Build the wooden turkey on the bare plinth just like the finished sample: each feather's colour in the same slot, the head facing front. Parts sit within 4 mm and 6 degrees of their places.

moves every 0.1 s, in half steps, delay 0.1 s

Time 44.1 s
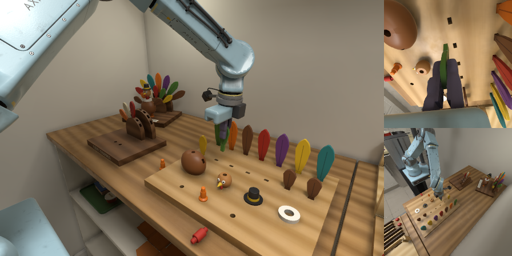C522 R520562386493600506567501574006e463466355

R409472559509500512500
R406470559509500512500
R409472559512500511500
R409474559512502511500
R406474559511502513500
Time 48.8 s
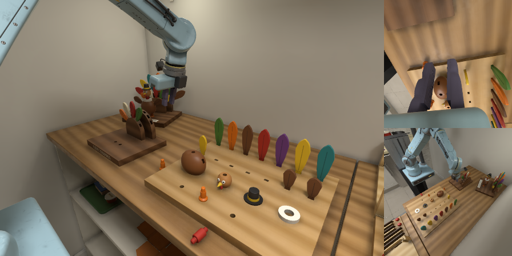C522 R484547414483597514567501574019e441460355

R594542457485500482500
R587556460485498482500
R562562471487498486500
R532558484493500492500
R507542495
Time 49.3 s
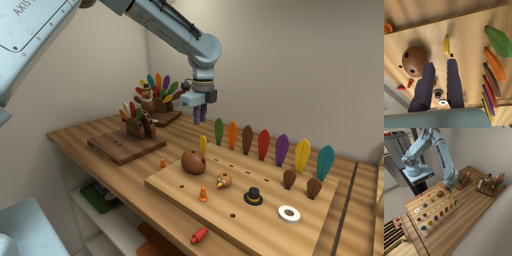C522 R508560403498600500566502575019e450469362

R501526498499500497500
R500512500
hold
hold
R500510500
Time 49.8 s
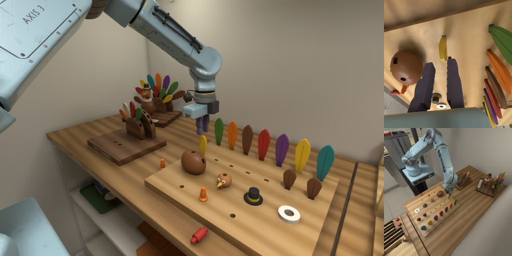C522 R509566402500600499566501575019e450472364

R500522500500502500500
R498536499
R497544498
R498538496
R498528496
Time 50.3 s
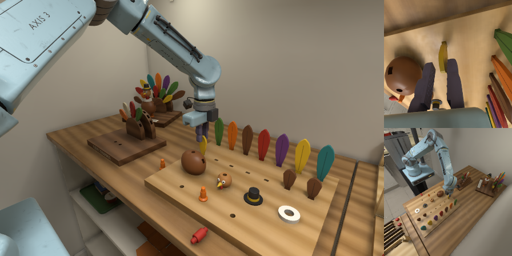C522 R509573402500600499567501574019e451476366

R498516496
R498510499
hold
hold
R500500500500500500481
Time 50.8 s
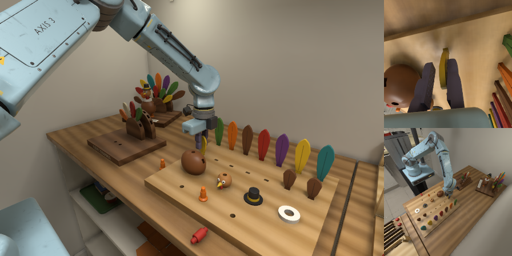C522 R508578401500600499567501574019e452478367

hold
hold
hold
hold
hold
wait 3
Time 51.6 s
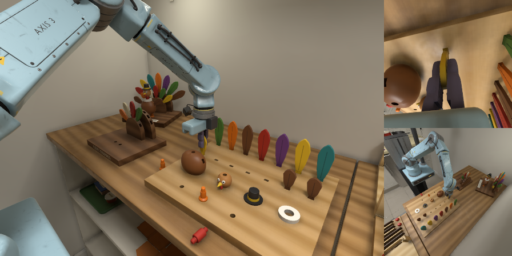C522 R508578401500600499567501574006e452478367

hold
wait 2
R500484500
R497468501501500503500
R489454503504500505500
R475448507508500509500
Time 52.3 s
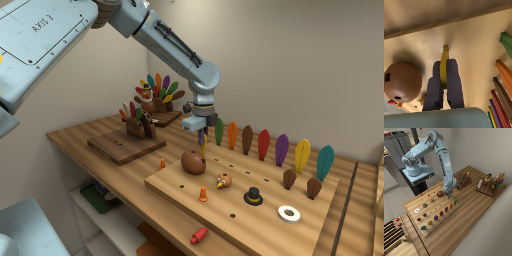C522 R508575401500600499567501574006e452476366

R457454515515500518500
R444468521520500525500e505466471
R438476524524500527500
R435480525525500528500
R435480525525502528500
